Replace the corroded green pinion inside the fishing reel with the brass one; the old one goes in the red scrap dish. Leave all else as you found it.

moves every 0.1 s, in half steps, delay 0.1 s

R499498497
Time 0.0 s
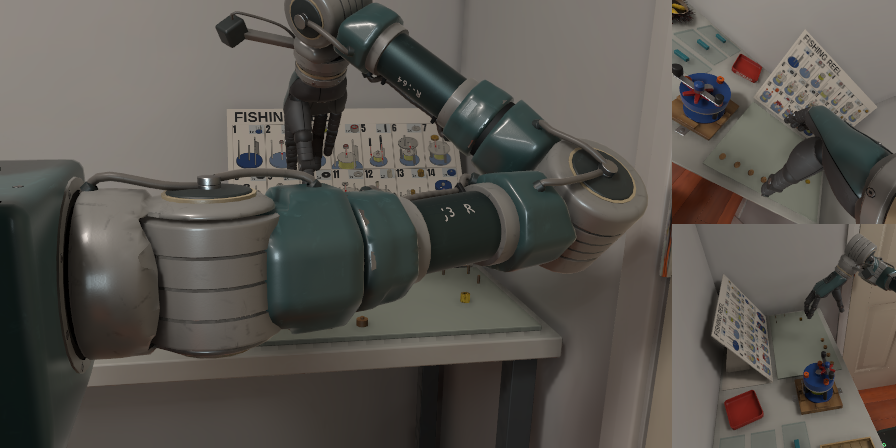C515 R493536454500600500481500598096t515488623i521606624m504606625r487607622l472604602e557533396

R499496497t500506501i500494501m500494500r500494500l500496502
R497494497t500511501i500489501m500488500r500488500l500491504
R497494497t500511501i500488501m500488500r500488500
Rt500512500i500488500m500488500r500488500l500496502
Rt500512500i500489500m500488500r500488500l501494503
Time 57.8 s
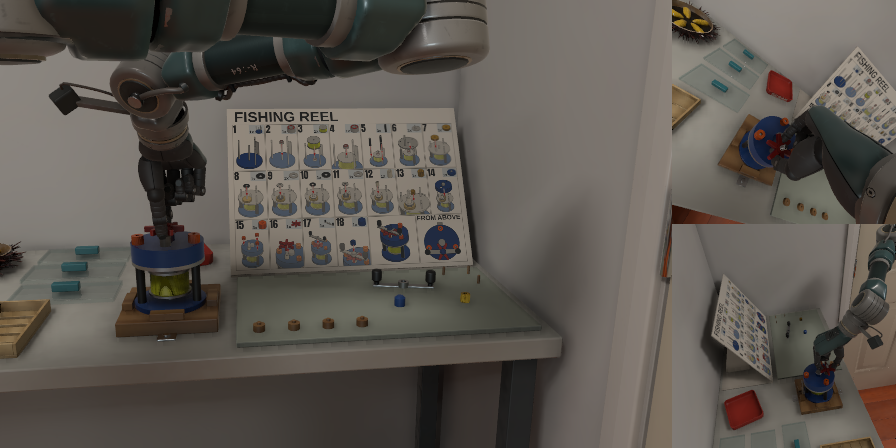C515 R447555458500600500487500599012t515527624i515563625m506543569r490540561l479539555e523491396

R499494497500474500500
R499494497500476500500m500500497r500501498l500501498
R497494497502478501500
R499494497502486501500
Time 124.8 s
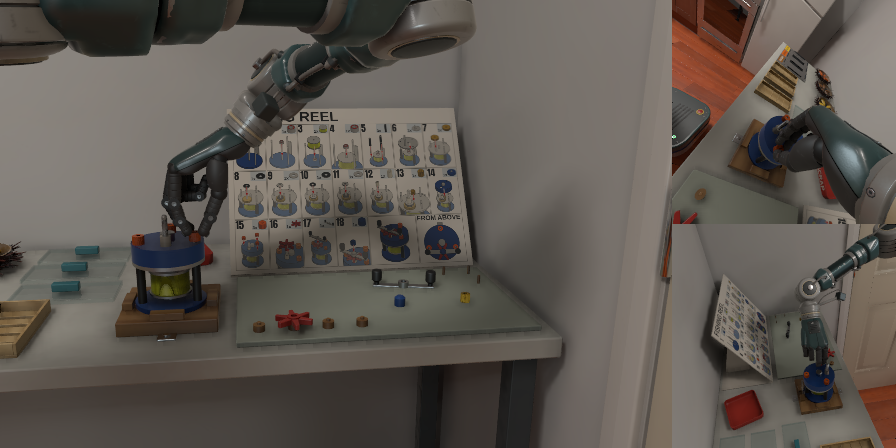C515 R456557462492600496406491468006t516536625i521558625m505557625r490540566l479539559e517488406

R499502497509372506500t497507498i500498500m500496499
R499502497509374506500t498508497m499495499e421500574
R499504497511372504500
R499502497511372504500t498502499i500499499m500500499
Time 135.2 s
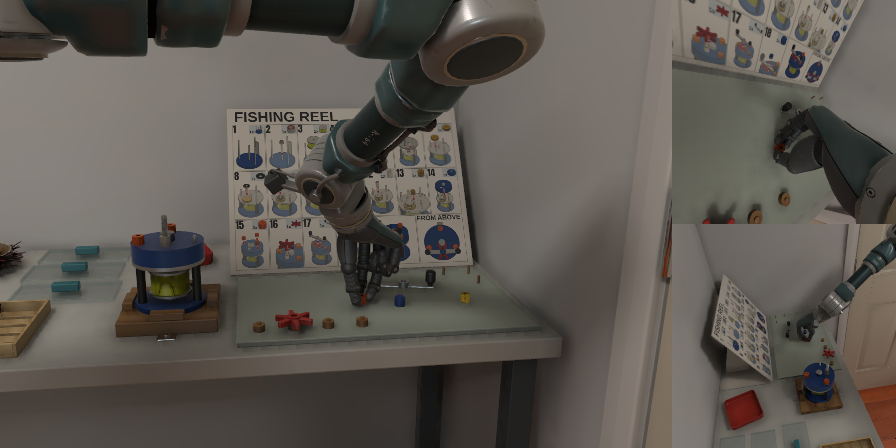C515 R513584471500600500553500585007t515535625i524557626m506558626r490542557l478541552e529491385

R497500497
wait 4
Rt500504499i500498499m500498499
Rt500499500i500499500m500499500
Ri500501500m500501500
Rt500498500i500502500m500502500
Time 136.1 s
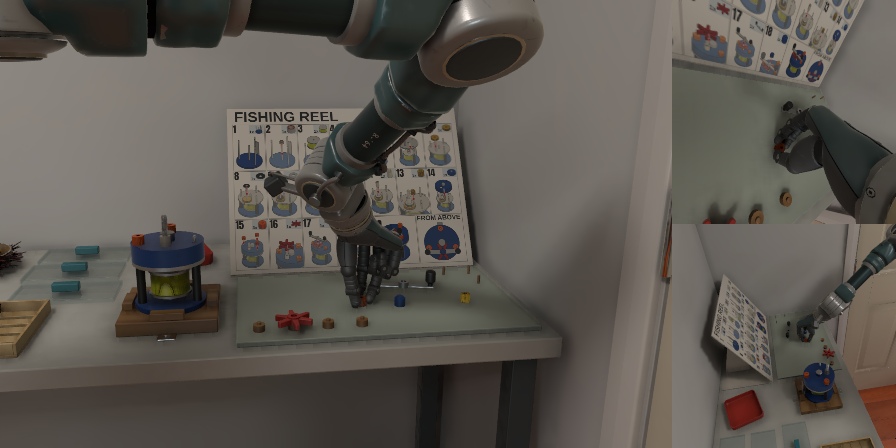C515 R513584471501600500552500585009t515534625i524558626m506558626r490542557l478541552e529491385

Rt500498500i500503500m500503500
Rt500497500i500503500m500503500
Rt500496500i499505500m500503500
Rt500496500
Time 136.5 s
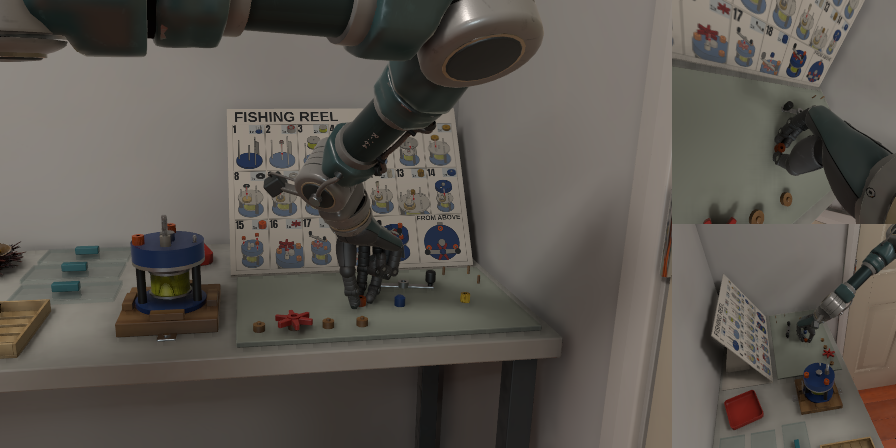C515 R513585471501600500552500585014t515532625i524560626m506562626r490542557l478541552e529491385

Ri500502500
Rt501497500
Rt501498500
Rt501500500
Rt500502500
hold
R499494497
R499486497
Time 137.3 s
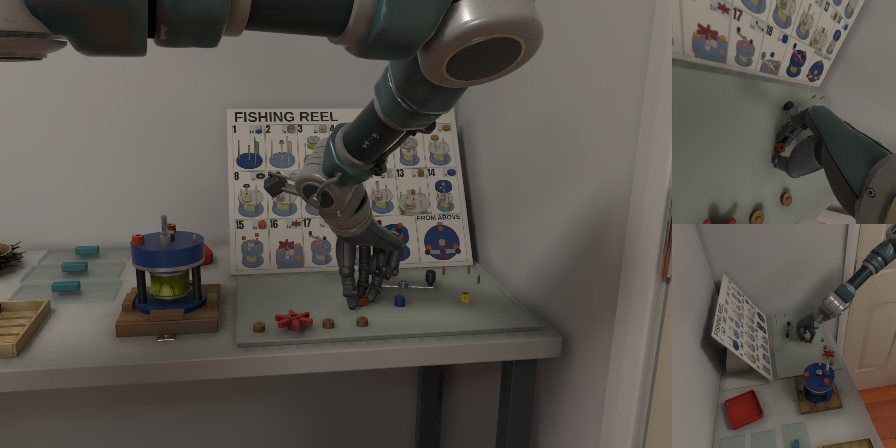C515 R513585471501600500552500585019t516529625i524563626m506563626r490542557l478541552e529491385

R498472499r500500502l500500502
R496458499t499501500r500498503
R498460499m500499500r500497504l501497503
R499476497r500498504l500499503
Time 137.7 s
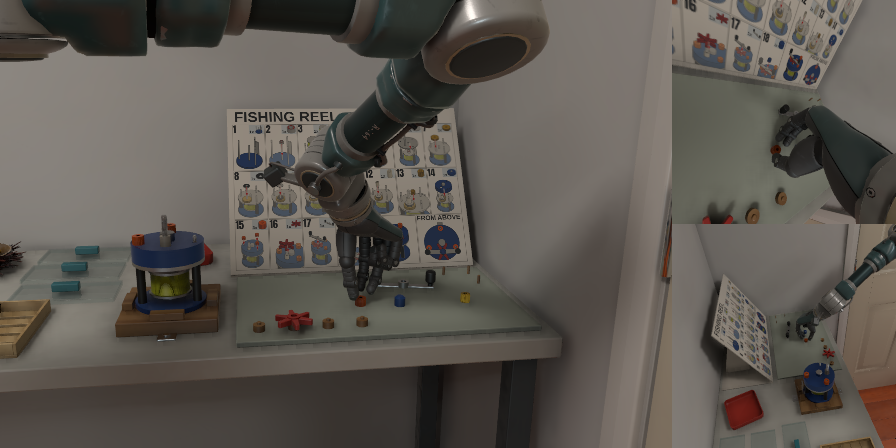C515 R513579471501600500552500585018t515530625i524563626m506563626r490541560l478541554e530490382

R499492497i500499500r500499503l500500503
Rr500500502l500500503
Rr500500502
R486490497t500506500i500494500m500494500r500501503l501499502
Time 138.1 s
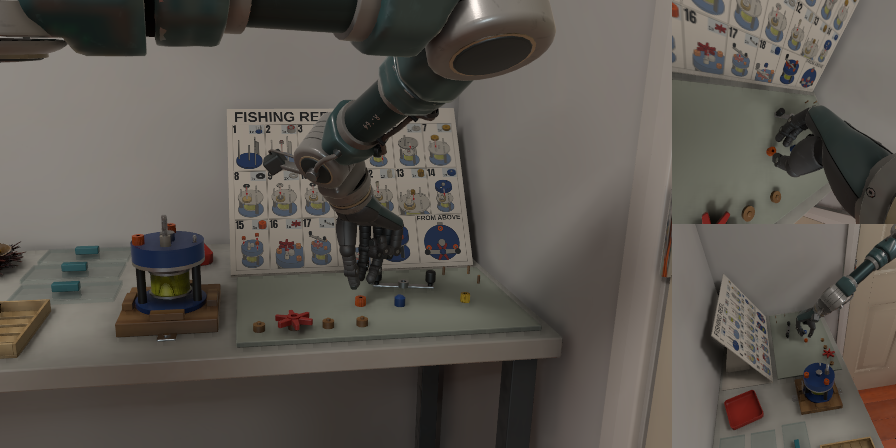C515 R513577471501600500552500585017t515531625i524562626m506562626r490539564l478540558e530490382

R466476493501500498500
R442458489t500506500
R422444486500504496500t501510497i499494498m500494498r500500499l500500499
R409434485500520496500t500501500i500499500m500499500r500499500l501500500
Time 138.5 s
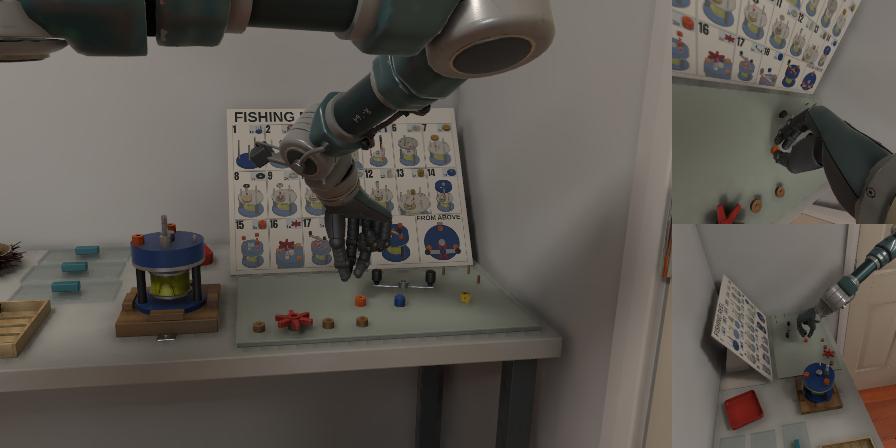C515 R505572469502600500553499585004t515537625i524556626m506556626r490540566l479539559e530489383

R403430485500548496500m500501500r500500501l500500501
R405432483501574496500r500500501l500500501
R405430483501588496500e428476615
R403432483504596495500e414474618
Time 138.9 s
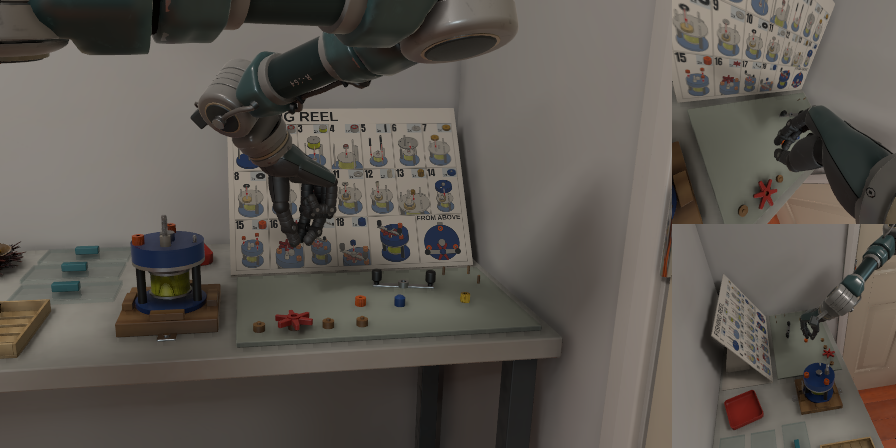C515 R486558467504600500580497560003t515538625i524556626m506556625r490540566l479539560e521486400

R401434484504602495500e395464617
R395444482504606495500e379446608
R393452481504606495500e373432591
R390464479507604494500e380456572
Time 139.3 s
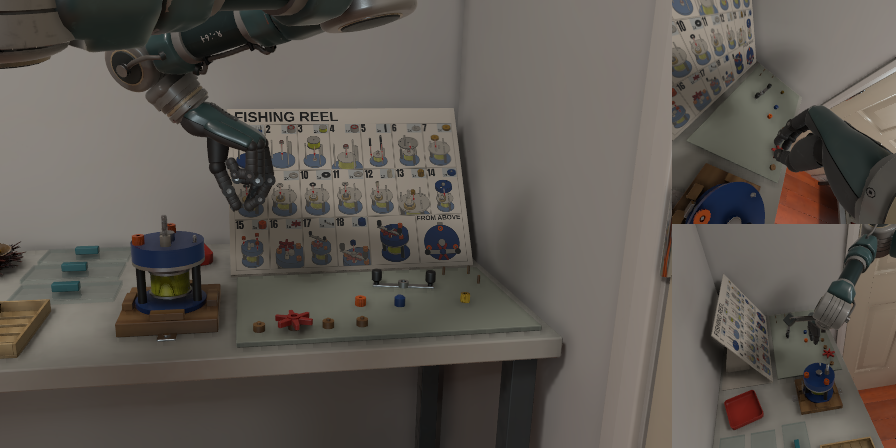C515 R466546464506600500600494495003t515538625i524556626m506556625r490540567l479539560e499476422

R385480480507600494500e391484557
R388496479506590496500e406510546
R395504482506578496500e422514533
R422510484507582499500
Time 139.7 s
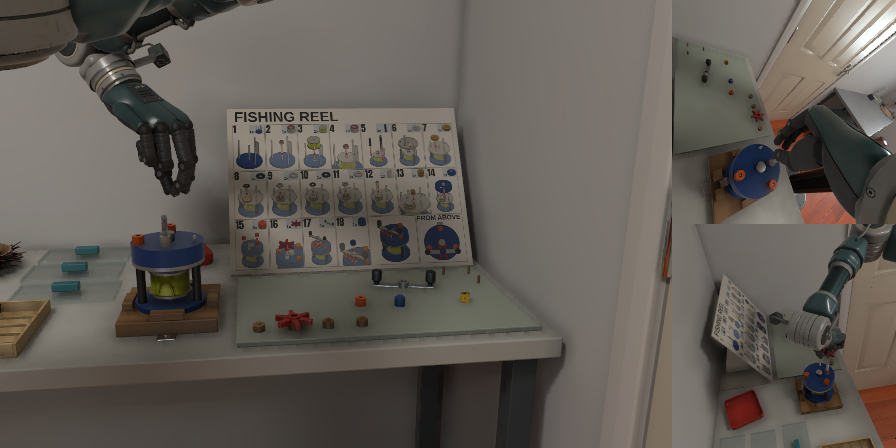C515 R444543460510600499576492435003t515538625i524556626m506556625r490540567l479539560e479475432

R459514490511602500500
R489518496513620501500
R501520496513626499500
R501520496513628499500e572514471
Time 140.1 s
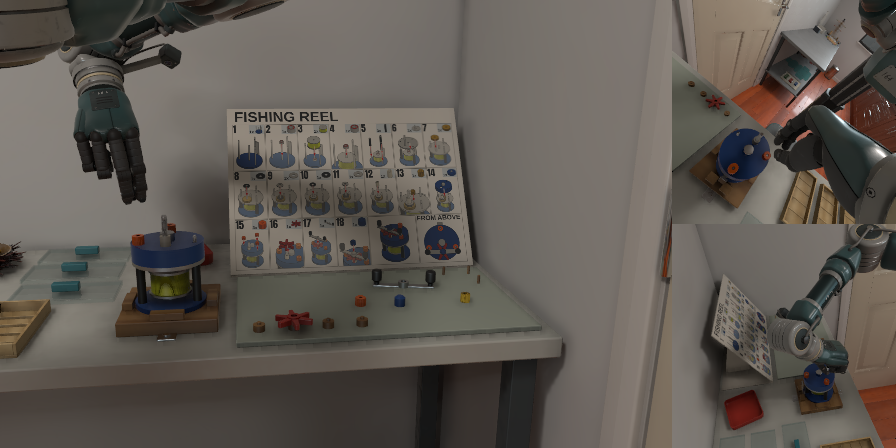C515 R437546459510599499514497401003t515538625i524556626m506556625r490540567l479539560e483480431

R497518497515628500500e583504460
R497518497514628502500
R497518497514626502500
R499520497513626501500
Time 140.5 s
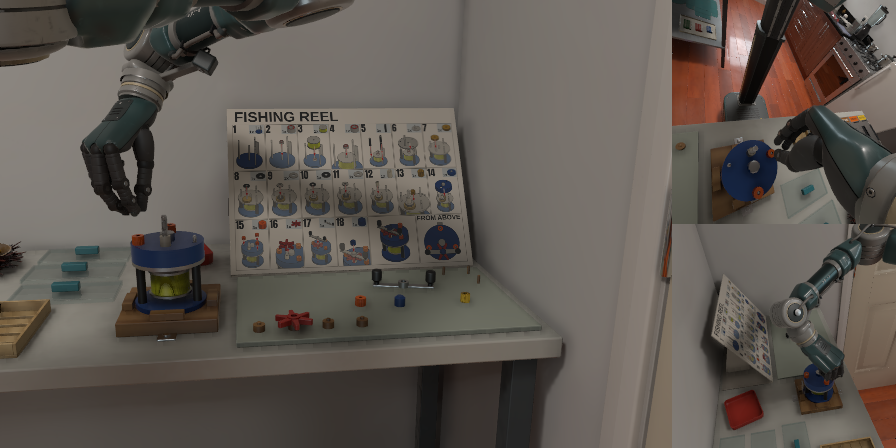C515 R437549458511599499433506426003t515538625i524556626m506556625r490540567l479539560e500480421

R498520499513628499500
R496516499513618499500e564484437
R496512499513598501500
R496510499512582503500
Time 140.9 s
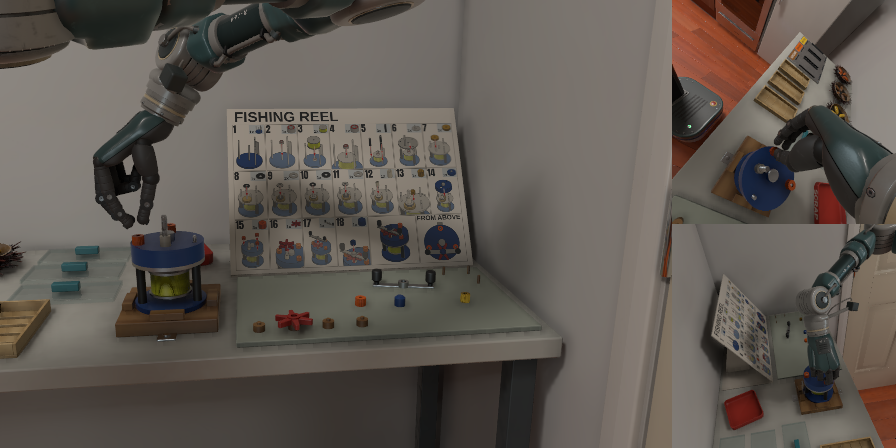C515 R437553458511599498401511500003t515538625i524556626m506556625r490540567l479539560e513477409

R498510499508568501500
R496504499504542500500
hold
hold
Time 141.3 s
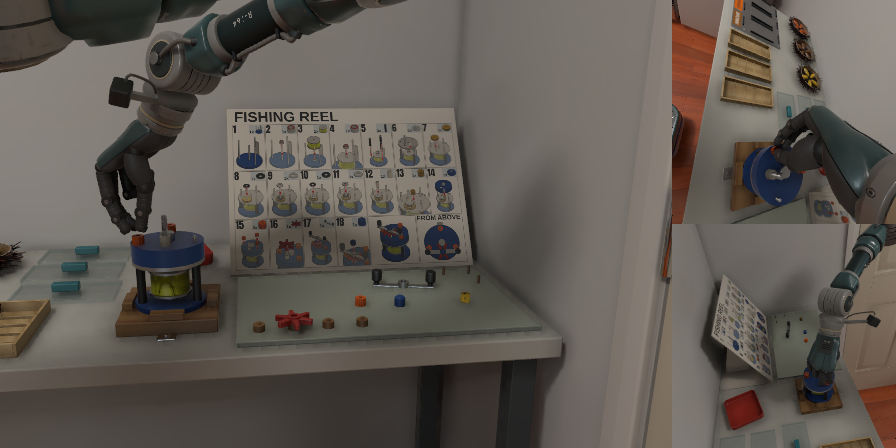C515 R436554458510599498408510538003t515538625i524556626m506556625r490540567l479539560e515475406

hold
Ri497501500m498500500
hold
hold
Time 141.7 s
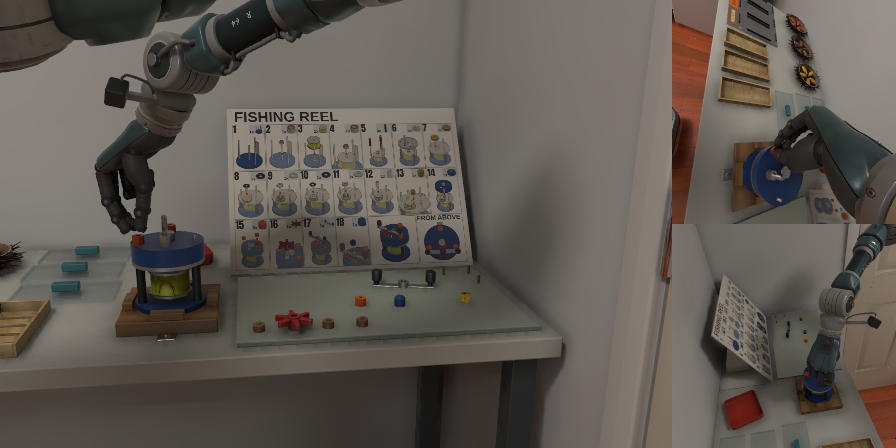C515 R436554458510599498408510538004t515538625i521556626m505556625r490540567l479539560e515475406

hold
R499500497
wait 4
R499512497
R501524498500496500500
R501522498497478501500
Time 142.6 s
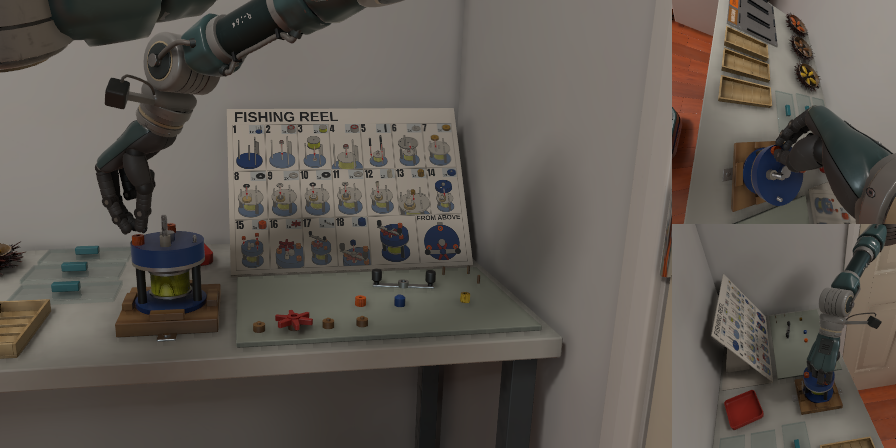C515 R436556458510599498408510538004t515538625i521557626m504556625r490540567l479539560e515476407

R501510498496456500500t500501500m499499500
R501510498493430501500i500500499
R501510498491412501500t499502499m499498500
R501508498488396502500i501499498
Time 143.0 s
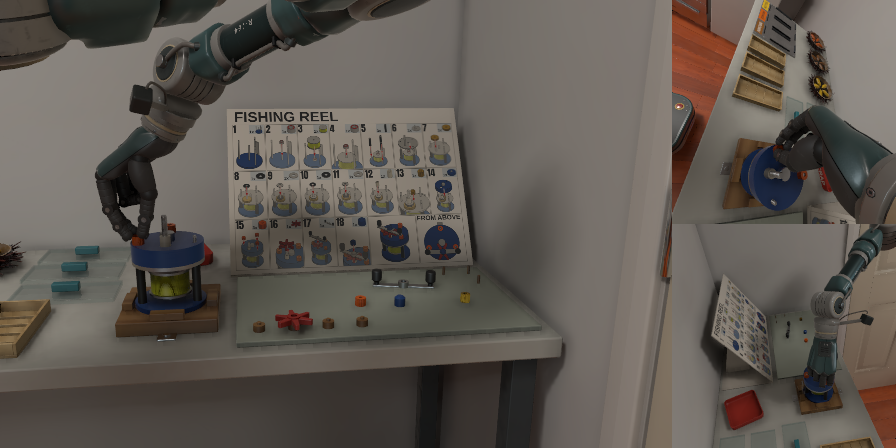C515 R437557458510599499401510512004t516538625i521558626m504556625r490540567l479539560e513479409

R501508498487384501500t497502499i501498498m501499500
R498506499487376501500i500496499m502500500
R499504497487374501500
R499504497487372501500
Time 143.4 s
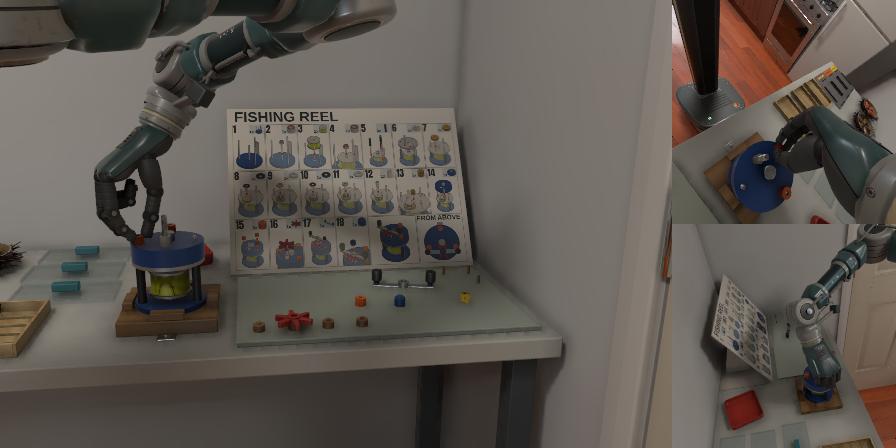C515 R437557459510600499428507431005t517537624i522558625m504556626r490540567l479539560e497485424

R501504498485372500500t497502500i499499501m499499499
R500502500485372500500t497503500i498498501e407500542
R498502499486374498500t497504500i498497500m499497498
R498502499487374499500t497506499i498494499m500496498e431476522
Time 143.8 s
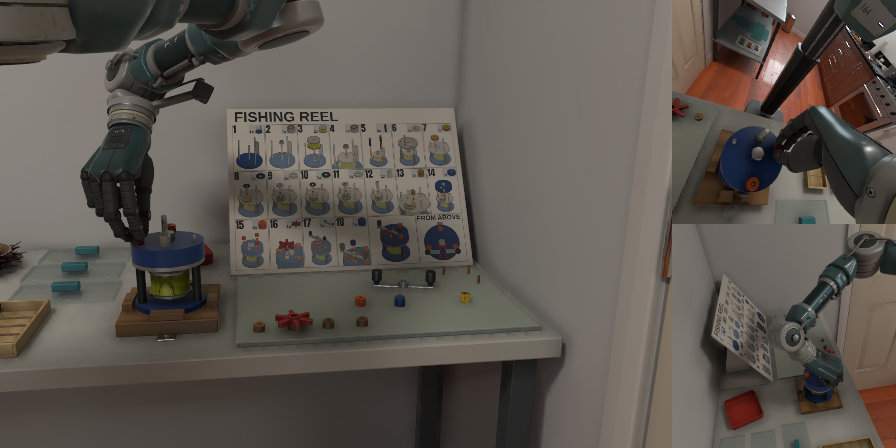C515 R437557459509600499508498400007t515536625i521559627m503557626r490540567l479539560e479485433

R498502499487374499500t498508498i499492498m500495498e442468515
R498500499487372501500t498510496m501494498e454450507
R498500499487372501500
R501500498487374499500
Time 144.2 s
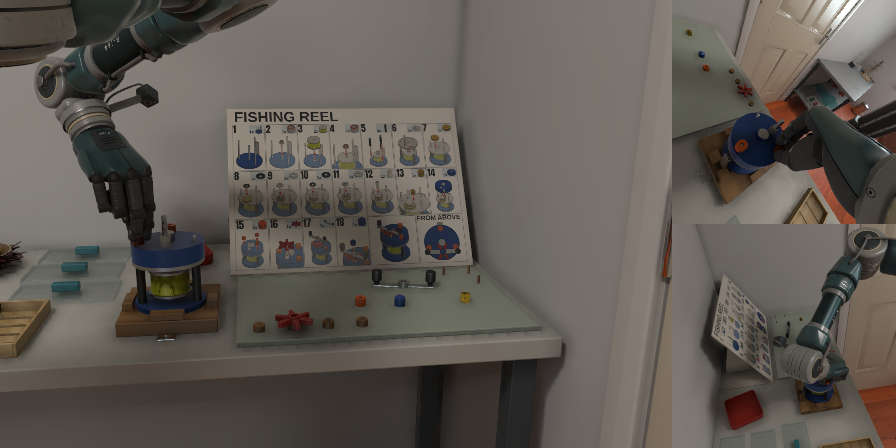C515 R437558459509600499582492443006t513536625i519558627m503556625r490540567l479539560e471476434

R501500498487374499500
R501500498487374499500
R499502497487374501500
R499504497487374501500t500505499m502501500
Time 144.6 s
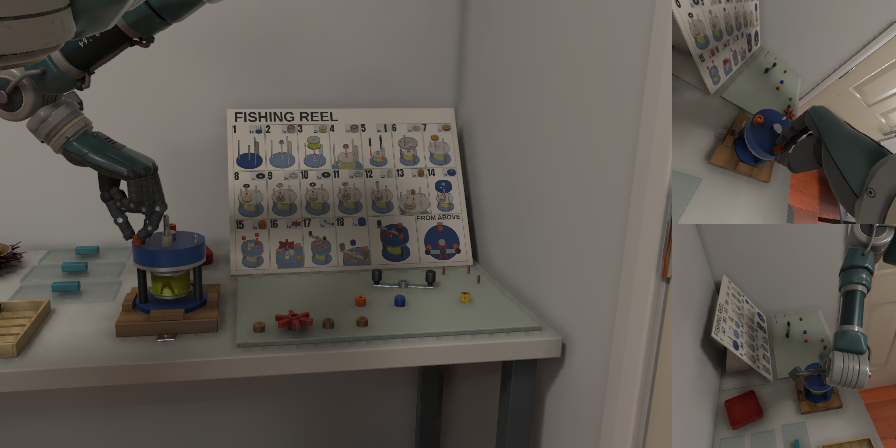C515 R436557459510600499596491527005t513536625i519557627m503555626r490540567l479539560e476470432

R499502497486374503500t501508498m502502500e597506462
R498502495486374503500t502512497m502503500e627536448
R500504496486374503500t503515496
R500504496488376502500t504518494m500501500
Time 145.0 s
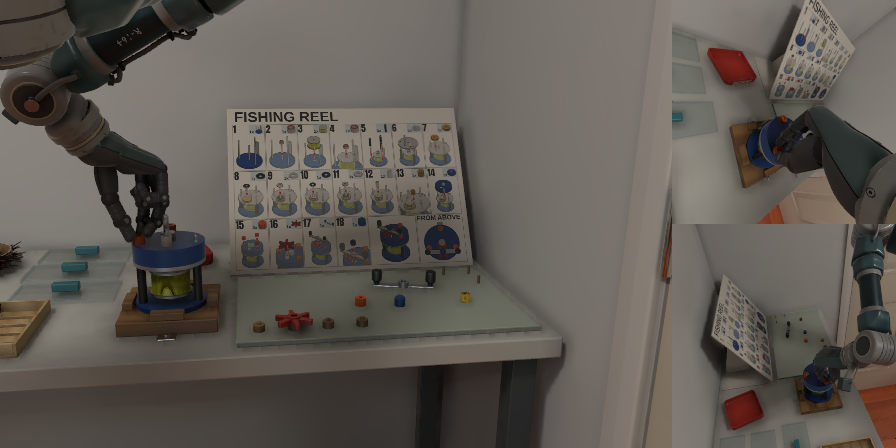C515 R436557459509600498540498591007t513535625i519556626m505557625r490540567l479539560e497472422

R500504496488380502500t504521493m499498501
R501502496492398503500
R501502498497438503500e545512458
R500506500499474502500t498495501m499498499
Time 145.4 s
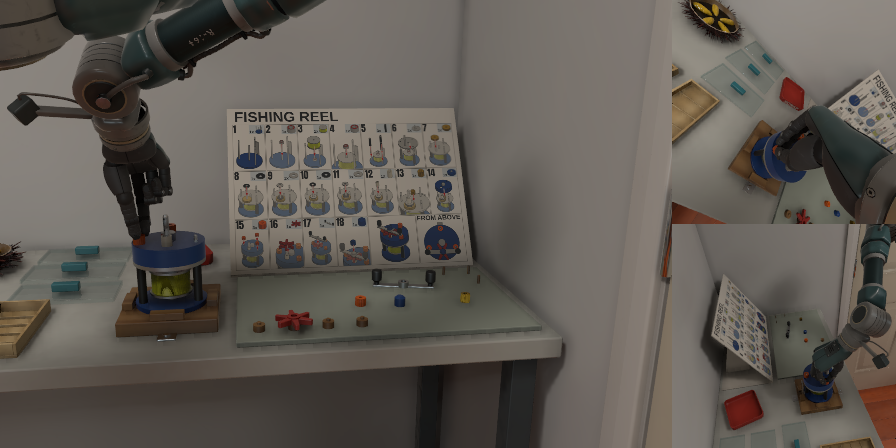C515 R437557459510599499466505594001t516542623i519558627m504557626r490540567l479539560e511472410

R500506500498492499500t497491502m499497498
Rt496488502m499496497
R501506496t496488502i500495498m500499499
Ri500496499
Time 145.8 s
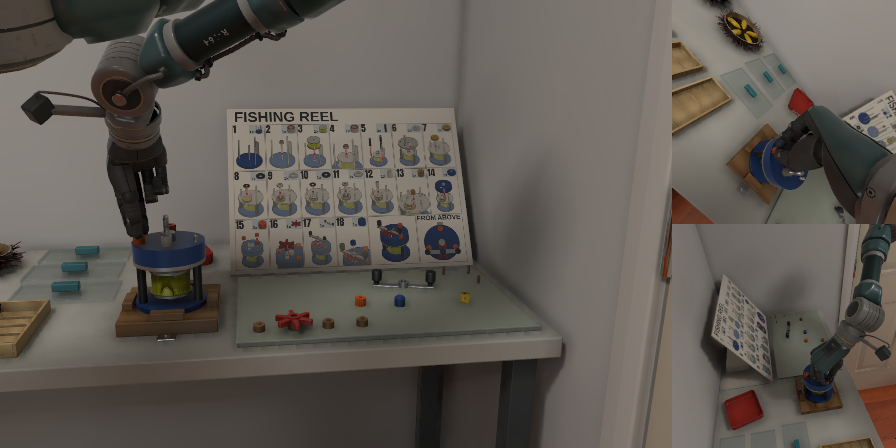C515 R436557459510599499460505591002t513537624i519553625m503554624r490540567l479539560e512473409

R502502494500506500500t499494501m501502501e505512498
R501488496502520501500t501504500e504518500
R501482496504546500500t502508499m500501501e496530511
R499486497507584499500t502508499e464530541
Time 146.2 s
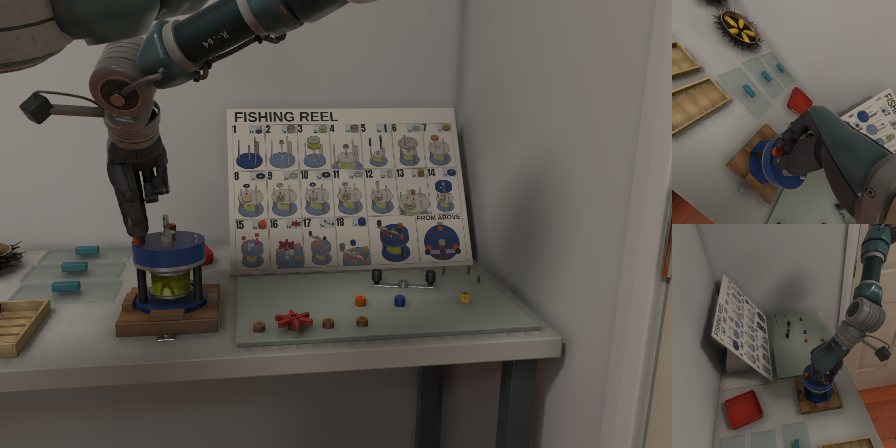C515 R437555459510600499468504595007t512531626i519551625m504555625r490540567l479539560e512476410

R496494499512612498500
R493498501514626497500
R497498503515628495500e389504576
R500498500512628496500e397504562
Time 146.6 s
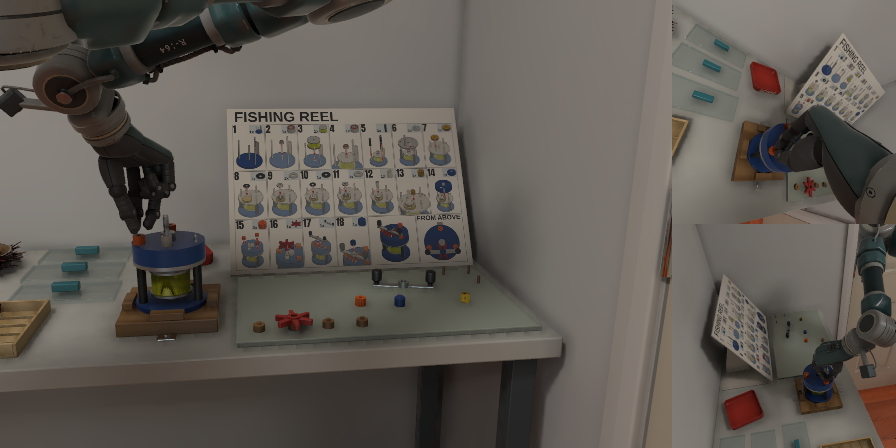C515 R437554459509600498543498590001t513537625i519550625m504556625r490540567l479539560e495479424

R501496498512628496500e394478550
R501498496512630496500e396460538
R500496500515630495500e413470528
R500496500514630497500
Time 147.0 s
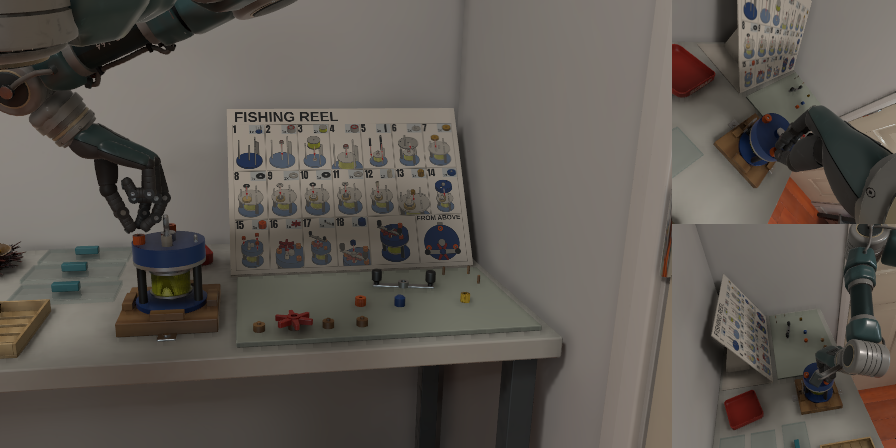C515 R437555459509600498597491523001t513537625i519550625m504556625r490540567l479539560e476474433

R501498498514630497500
R501498496513628499500
R500498496513626499500
R498498495513626499500
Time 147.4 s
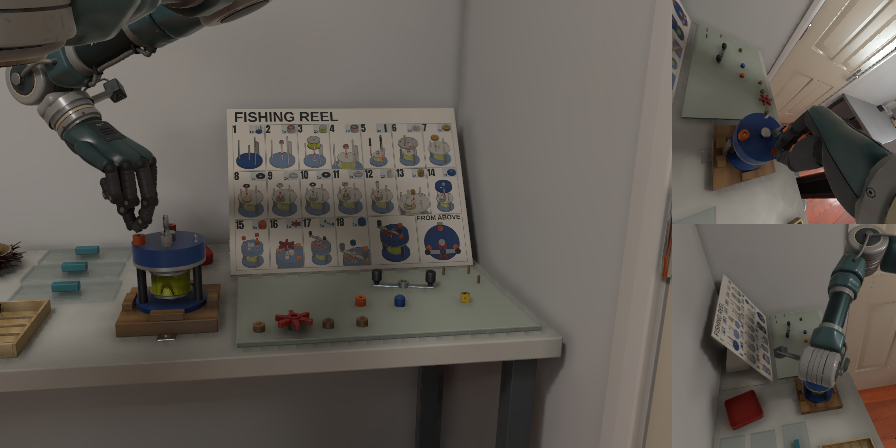C515 R437554459510600499578492438001t513537625i519550625m504556625r490540567l479539560e474481434

R498500495513628499500
R500500496513628499500
R500500496513628499500e569508474
R498500495513626499500
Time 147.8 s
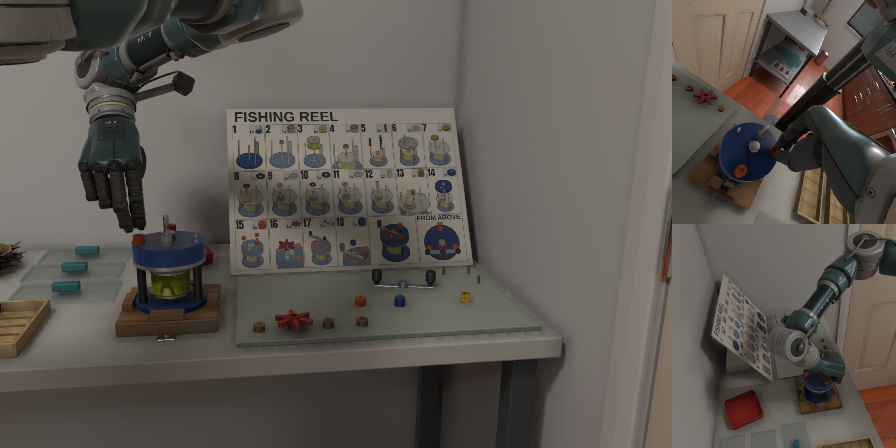C515 R437554459510599498500499400001t513537625i519550625m504556625r490540567l479539560e485484430

R498498495513626499500
R498498495513628499500
R498500495515628500500e594484432
R498500495516626498500
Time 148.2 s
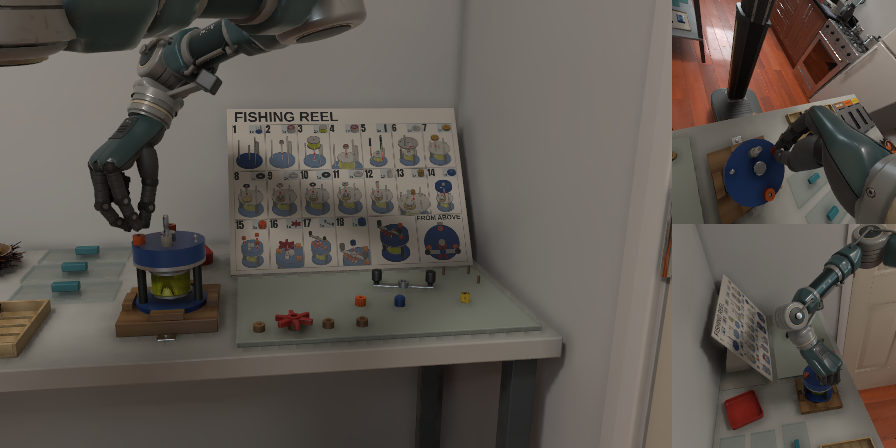C515 R437554459510599498422507438001t513537625i519550625m504556625r490540567l479539560e504483419

R496500494513620499500
R493500495513602501500
R495502496511586500500
R494502498509572499500
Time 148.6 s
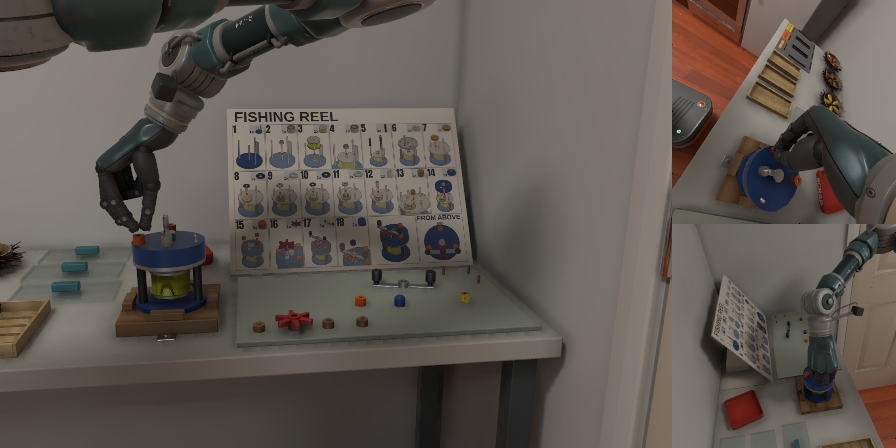C515 R437555459510599498401510512001t513537625i519550625m504556625r490540567l479539560e515478408

R495502496506546500500
hold
hold
hold
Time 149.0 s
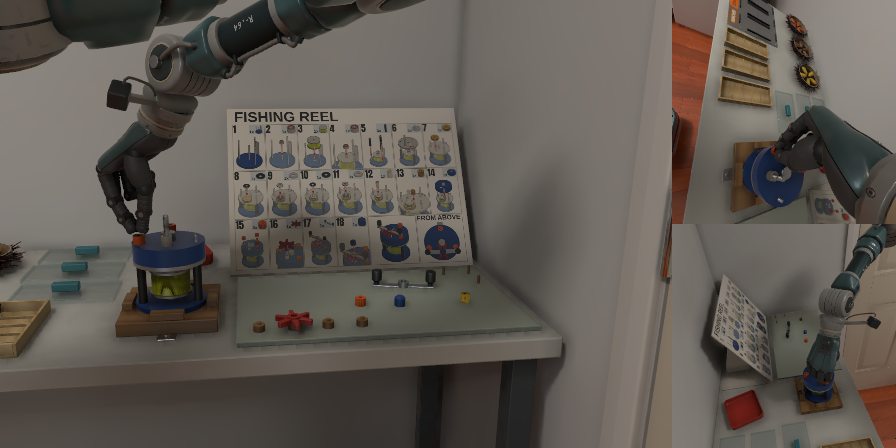C515 R436555459510600499408509538001t513537625i519550625m504556625r490540567l479539560e516477406

hold
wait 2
R499508497
R501516498500498500500
R501516498498480499500
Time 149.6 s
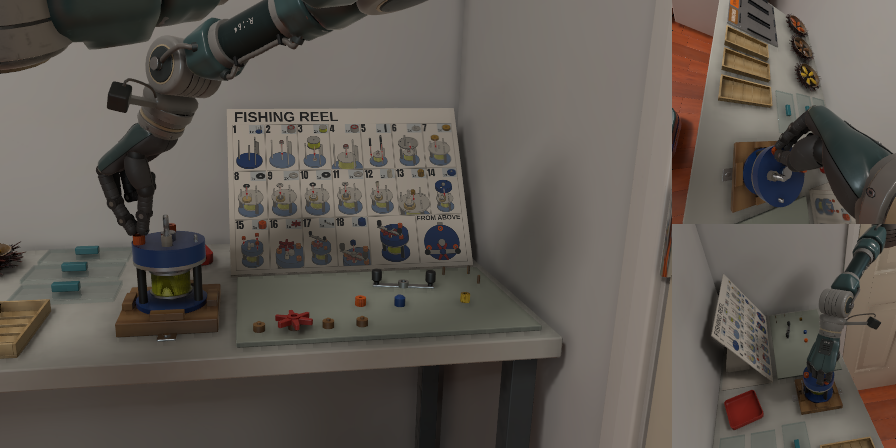C515 R436556459509600499408509538000t513537625i519549624m504556625r490540567l479539560e516477406

R503512497494456498500
R503512497492430499500
R505512498489412500500
R505512498489396500500
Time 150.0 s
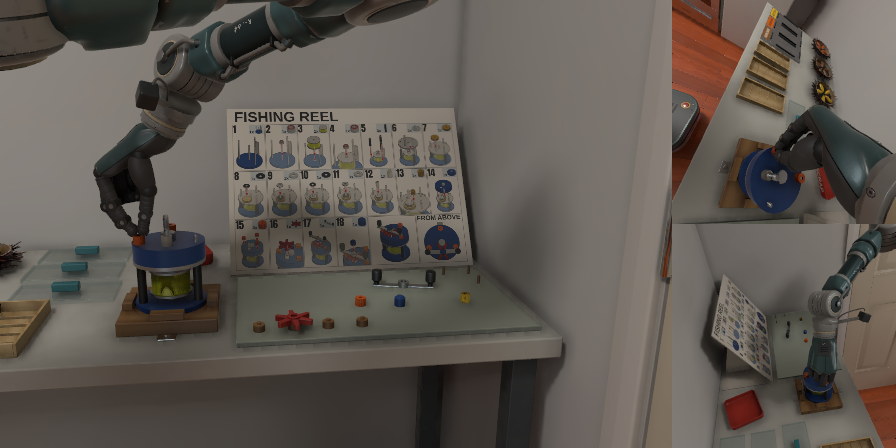C515 R436556458510600499401510496000t513537625i519549624m504556625r490540567l479539560e512481411

R504512500487384499500
R504510500487376501500
R504510501487372501500
R504510501487372501500
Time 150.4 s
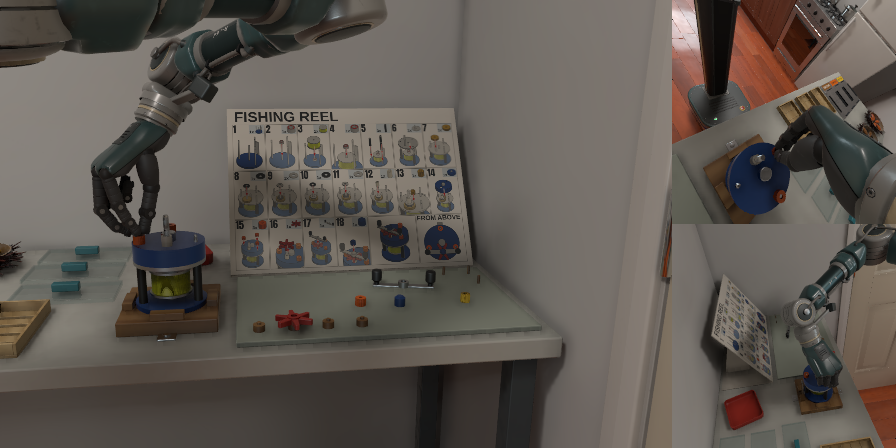C515 R437556458509600499437505423001t513537625i519550625m504556625r490540567l479539560e497485424

R502510501487374499500
R501510503487374499500t501502499e410500541
R501510503487374499500e421488531
R501508503489372500500t501502498e425470526
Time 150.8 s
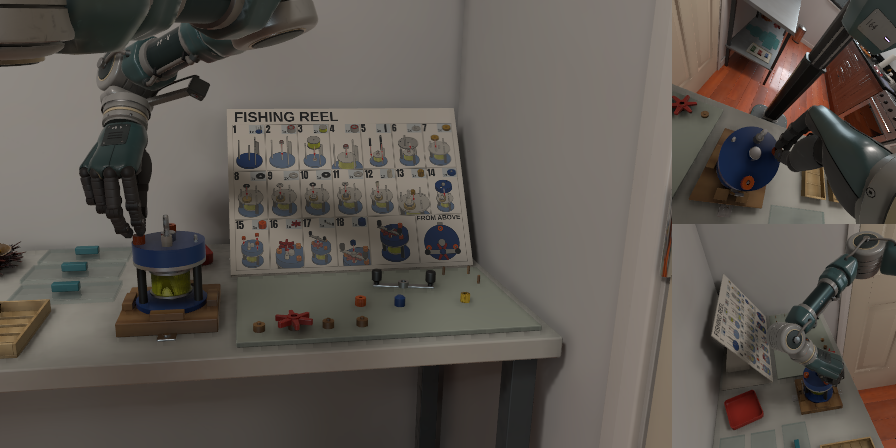C515 R437556459509600498519497402000t514538624i519551625m504556625r490540567l479539560e480484432

R501508503487372499500t501501499e440458515
R499508502487374499500t500500501e456460508
R499508502487374501500t500500501
R500508500487374501500
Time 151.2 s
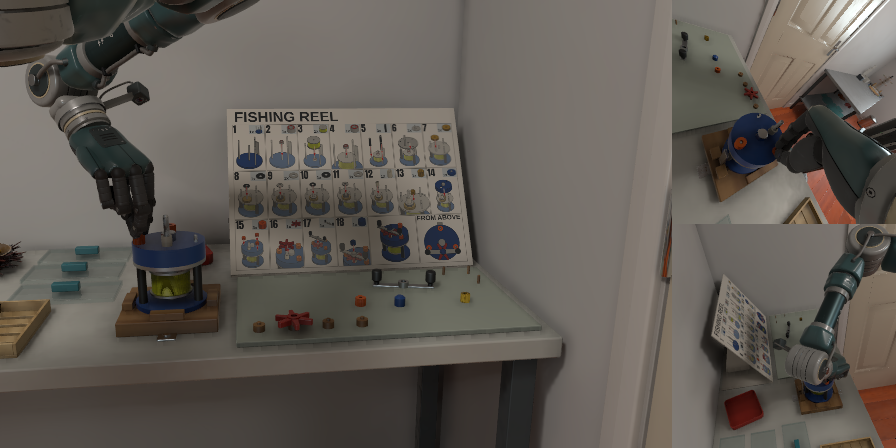C515 R437556459509600499587491452000t514538624i519551625m504556625r490540567l479539560e471476434

R500508500487374501500
R498508499487374501500t501500500
R498508499487372501500
R499510497487372501500t502501499
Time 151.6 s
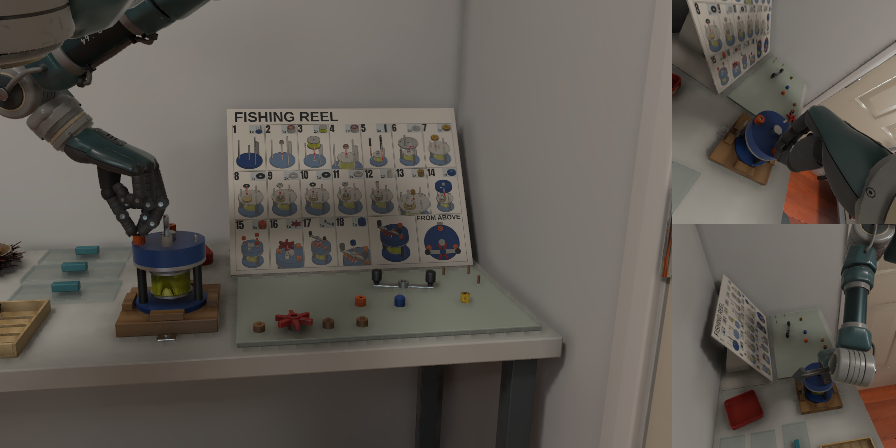C515 R437556460510600499592492537000t514537625i519549624m504555625r490540567l479539560e477470431

R498510495487372501500t502502499e595508463
R497510492486374503500t502504498e615528449
R499510493486374503500e631538432
R499510491487374501500t501501500e615526423
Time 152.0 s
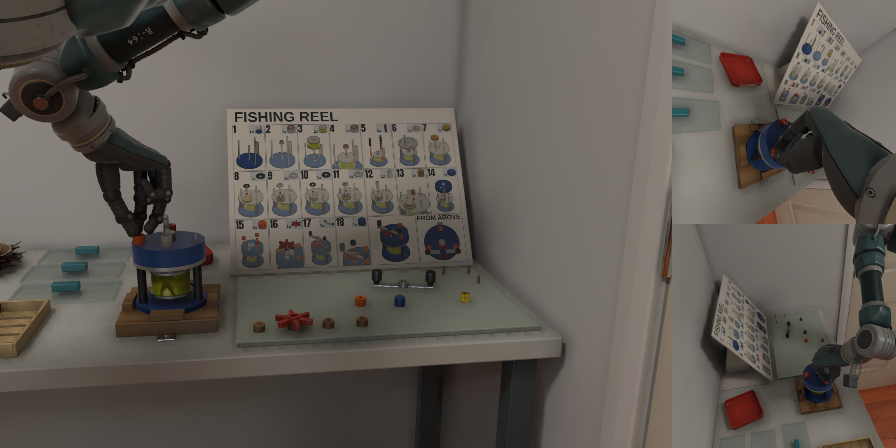C515 R437556460509600499531499595000t515538624i519549624m504556625r490540567l479539560e498472421

R498510488487378501500
R497508490489398500500t500500501
R499508491493436501500
R500504494497478501500e523516481
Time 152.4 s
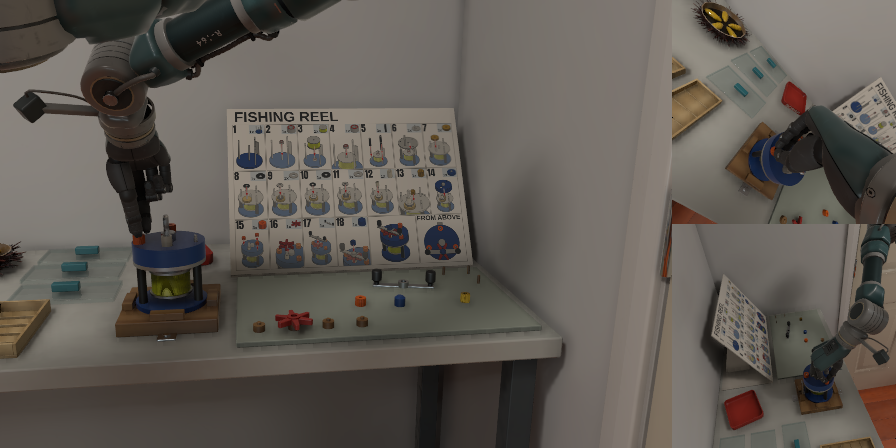C515 R437556460510599499464505593000t515538624i519551625m504556625r490540567l479539560e512473410

R500494494500510500500
R500486494503542499500e493522512
R498488495507582499500e464524541
R496494499512612498500
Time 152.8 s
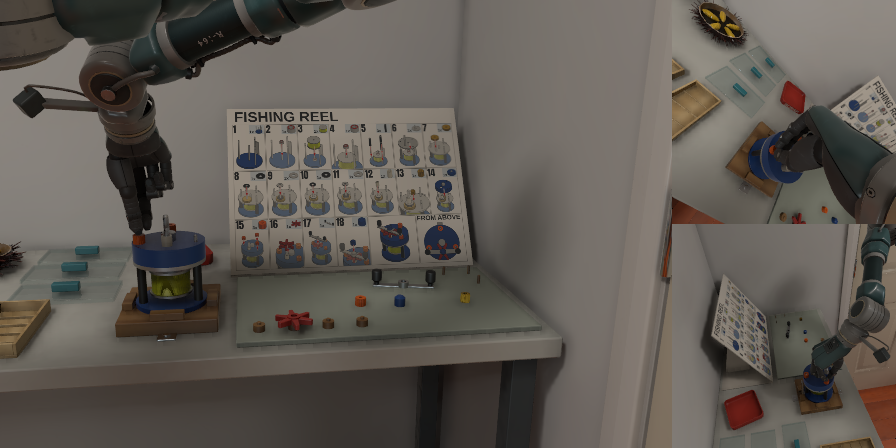C515 R437554459510600498490503599001t515538625i519551625m504556625r490540567l479539560e510477412

R495498502514624497500e403510580
R497498503515628495500e392502575
R500498500515628495500
R501498498512628496500e398486549
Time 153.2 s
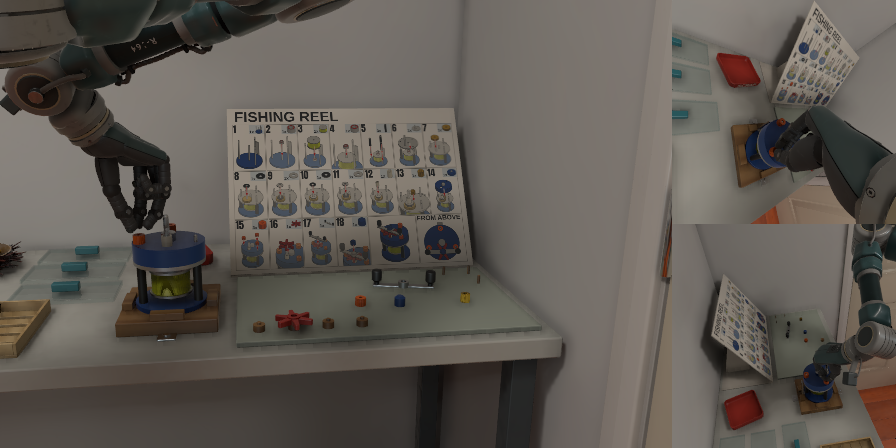C515 R437554459509600499570494571001t515538625i519551625m504556625r490540567l479539560e490479427

R501498498512628496500e401462538
R500494500514630497500
R499496497514630497500
R501498496512628498500
